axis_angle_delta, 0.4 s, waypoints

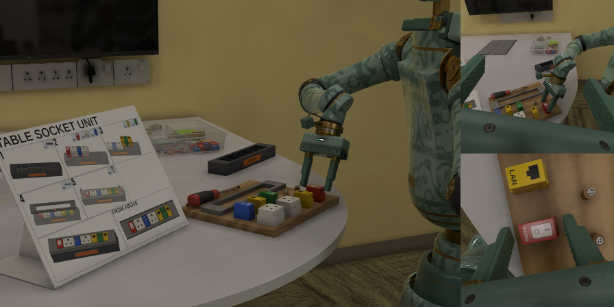R 393 2 60, 24 34 -91, 82 -58 0, 56. L 220 307 445, 53 -85 -7, -82 -48 -30, 110. Base. Camera 608 1715 545, 0 -97 -23, -100 0 0

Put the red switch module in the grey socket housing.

right position: 0.0 -0.1 -0.4; rotation: 0.76 -0.27 0.60 0.7; gripper: 1.6
left position: 0.0 0.0 0.0; rotation: -0.10 -0.39 -0.91 0.4
base: 0.0 0.0 0.0
